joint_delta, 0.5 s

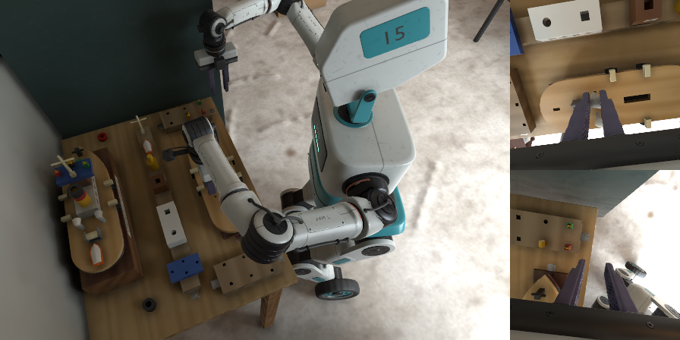R joints 128 57 -113 102 -69 95 -69, 436 -308 138, 0 0 -100, -93 -36 0, 35. L joints 117 23 -103 91 -65 88 -95, 457 81 121, -1 0 -100, 35 -94 0, 17. Torso joints 230. Base. Camera 346 599 1011, -2 -54 -84, -100 4 0

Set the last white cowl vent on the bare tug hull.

L497503499512496493508483 B500500500
